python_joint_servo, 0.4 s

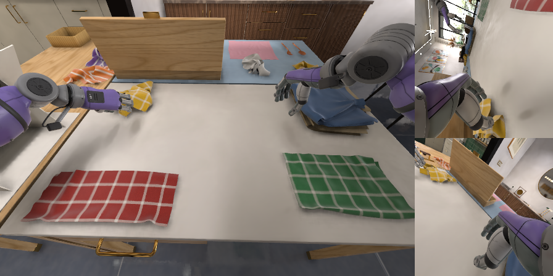R joints 99 65 -64 111 66 -61 28, 561 -232 951, 8 3 -100, 94 34 9, 47, tips 14 16 125, 21 77 125, 4 78 126, -13 78 122. L joints 89 63 -64 83 105 -40 -91, 632 316 873, 62 10 -78, -17 99 0, 43, tips 15 -18 124, 21 -76 125, 4 -76 125, -13 -76 122. Torso joints 375. Base. Head 0 50. Camera 180 0 1250, 64 0 -77, 0 -100 0
right.servo_j([1.736, 1.128, -1.121, 1.941, 1.144, -1.070, 0.483])
right.gripper.move(0.047)
right.move_thumb(0.014, 0.016, 0.125)
right.move_index(0.021, 0.077, 0.125)
right.move_middle(0.004, 0.078, 0.126)
right.move_ring(-0.013, 0.078, 0.122)
left.servo_j([1.549, 1.100, -1.115, 1.449, 1.839, -0.699, -1.589])
left.gripper.move(0.043)
left.move_thumb(0.015, -0.018, 0.124)
left.move_index(0.021, -0.076, 0.125)
left.move_middle(0.004, -0.076, 0.125)
left.move_ring(-0.013, -0.076, 0.122)
torso.move(0.375)
base.move(0.000, 0.000, 0.000)
head.move(-0.001, 0.872)

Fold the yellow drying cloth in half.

right.move_thumb(0.015, 0.016, 0.125)
right.move_index(0.021, 0.078, 0.125)
right.move_ring(-0.013, 0.077, 0.122)
left.servo_j([1.532, 1.075, -1.083, 1.379, 1.903, -0.737, -1.716])
left.move_index(0.021, -0.075, 0.125)
head.move(0.000, 0.869)
